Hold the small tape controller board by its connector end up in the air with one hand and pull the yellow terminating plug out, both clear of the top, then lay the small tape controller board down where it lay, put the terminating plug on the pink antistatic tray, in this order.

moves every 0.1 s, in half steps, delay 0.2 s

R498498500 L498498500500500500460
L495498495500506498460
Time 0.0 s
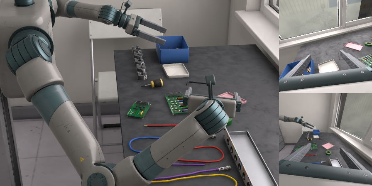C527 R553665571516524596598504482128e472696502 L526681739593536493492503400128e392659790

L493498488501516494460
L488498479504528493469
L484498472504538491500
L481496467505542489500
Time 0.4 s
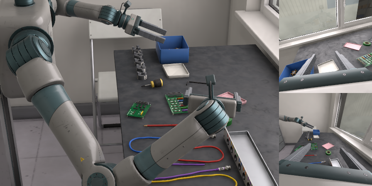C527 R554665571516524596598504482128e472696503 L525681738593535489487504401069e391657790

L478498462505544487500
L477498460508546485500
L477498460508546485500
L478498464507542487500
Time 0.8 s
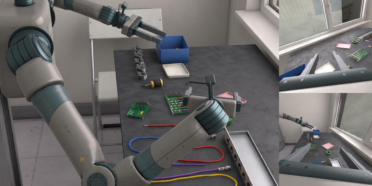C527 R553665571516524596598504482128e472696502 L523681733590530469465508407061e388646792

L479498468507536489500
L479498475507530489500
L479498475509528490500
L478502470509530488500
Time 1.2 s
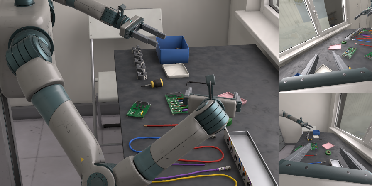C527 R553665571516524596598504482128e472696502 L520681727583525450445515418061e389639793

L474502461513536487500
L471506456516540485500
L470508452518542484500
L471512450518540484500
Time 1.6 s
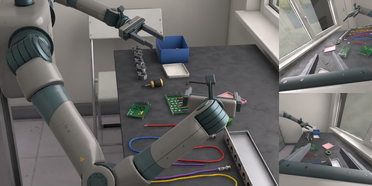C527 R553665572516524596598504482128e472696502 L517681721574523437433524430061e390641793

L469512448520540484500
L470514444522538485500
L470514442526538484500
L470518436528536484500
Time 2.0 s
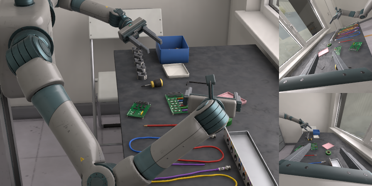C527 R553665572516524596598504482128e472696502 L513683713560524424422538450061e393647792

L470520434532534485500
L471524430534530487500
L472528426537528490500
L473532420539524493500
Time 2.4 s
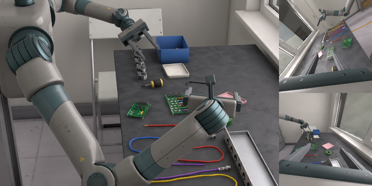C527 R553665571516525596598504482128e472696502 L508686702546533418418551474061e398653791

L474534418542520495500
L476536416546516498500
L478538417547512503500
L480538417548506507500
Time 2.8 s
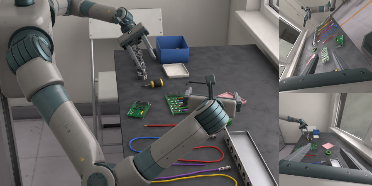C527 R553665571516525596598504482128e472696502 L504692689537549421418557497061e407657790

L484538420547502511500e634542453
L485538423545498517500
L486536427543496520500
L486536429540494524500
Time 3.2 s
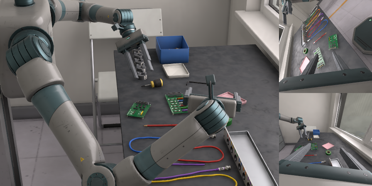C527 R553665571516525596598504482128e472696502 L501699675531570435416552516061e424664785

L485534433540492524500
L487528442534492522500
L489522452528492519500
L492512472
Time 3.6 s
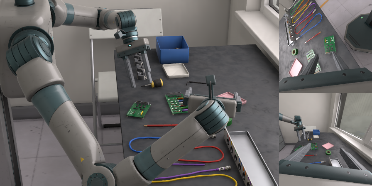C527 R554665571516525596598504482128e472696502 L499705664522586454409536523061e449670772

L493506486509498506500
hold
hold
hold
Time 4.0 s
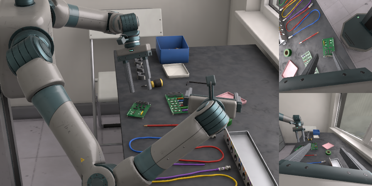C527 R554665571516524596598505482128e472696502 L498707659517591463406527523061e464671762

hold
hold
hold
L498496501
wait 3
L498502501502500500500
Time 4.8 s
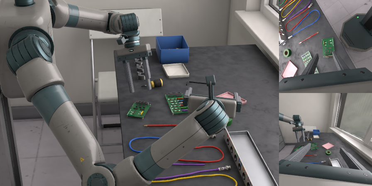C527 R553665571516524596598504482128e472696502 L498707659517591463406527523061e464671761

L498514501513500505500
L500528502526500512500
L501538502537502517500
L501540504541502518500
L501540504543502518500
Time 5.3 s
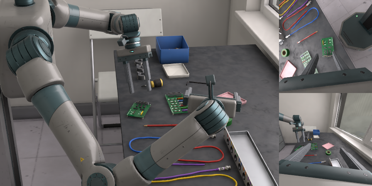C527 R553665571516524596598504482128e472696502 L498709659515594468406523525061e467671759

L499538506542500516500e568474428
L499540504532500514500e553468447
L499540504521500507500e532476468
L499536504
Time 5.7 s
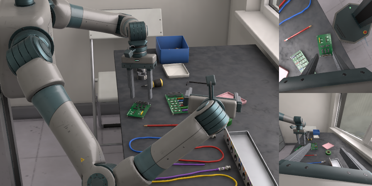C527 R554665571516524596598504482128e472696502 L498716659504599491405506529061e479669746

L499528504504500501500
hold
L498506501
hold
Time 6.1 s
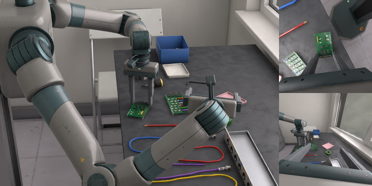C527 R553665571516524596598504482128e472696502 L498722660500600500404500529061e483666742

hold
R498498501500500500460 L498500501500500500460
R498498501500500500460 L498500501500500500460
R498498501500500500460 L498500501500500500460
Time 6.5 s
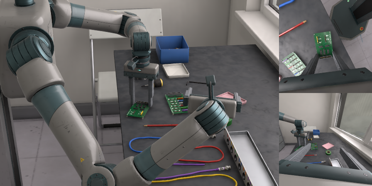C527 R553665571516524596598504482128e472696502 L498723660500600500404500529060e483667742

L498500501500500500490
L498500501500500500490
R498496501500500500460 L498500501500500500490
R498496501500500500460
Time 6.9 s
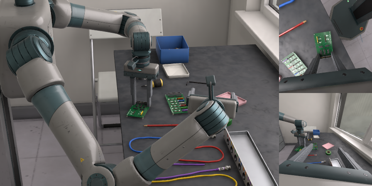C527 R553665571516524596598505482095e472696502 L498723660500600500404500529049e483667742

R498496501500500500460
R498498501500500500468
hold
hold
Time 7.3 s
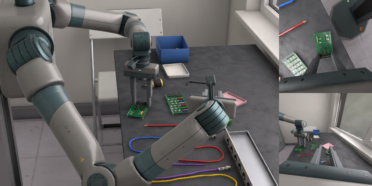C527 R553665571516524596598505482017e472696502 L498723660500600500404500529049e483667742

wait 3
R491498510495498497500
R480502524485496492500
R466504539476494486500 L498488501
R455508553467492482500 L498464501e514460503
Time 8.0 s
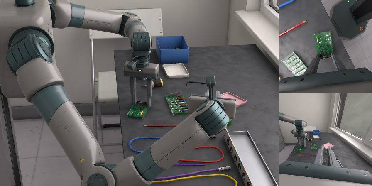C527 R553665571516524596598505482016e472696502 L498723660500600500404500529049e483667742

R449508560464490479500 L506438491497496495500e522436503
R446510563460490478500 L518422475490490489500e523432499
R447510562460488478500 L530428460485480484500
R447510562460488478500 L541446446481474477500
